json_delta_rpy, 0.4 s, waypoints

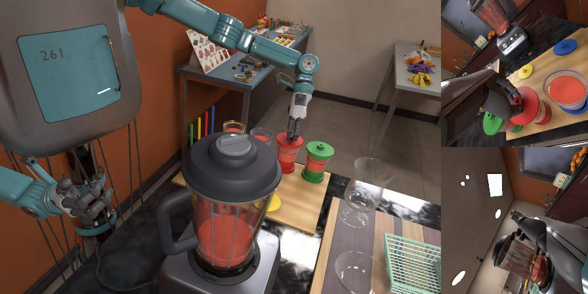R 382 -105 298, 46 73 51, 82 -57 8, 0, tips 65 95 80, 23 80 105, 5 84 111. L 444 501 142, 0 0 -100, -50 87 0, 13, tips 15 -33 124, 21 -62 125, 4 -59 124. Base. Camera 793 -310 651, -51 65 -56, 76 64 5

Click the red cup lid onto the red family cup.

{"right": {"position": {"x": 0.1, "y": -0.1, "z": -0.1}, "thumb": {"thumb_x": -0.6, "thumb_y": 0.2, "thumb_z": -0.1}, "index": {"index_x": 0.0, "index_y": -0.1, "index_z": 0.1}, "middle": {"middle_x": 0.0, "middle_y": 0.6, "middle_z": -0.1}}, "left": {"position": {"x": 0.0, "y": -0.4, "z": -3.2}, "rotation": {"roll": 0.1, "pitch": 0.0, "yaw": 0.0}, "grip": 0.00, "thumb": {"thumb_x": 1.4, "thumb_y": -10.3, "thumb_z": -3.1}, "index": {"index_x": -0.4, "index_y": 8.3, "index_z": -2.7}, "middle": {"middle_x": 0.3, "middle_y": 2.3, "middle_z": -1.7}}}
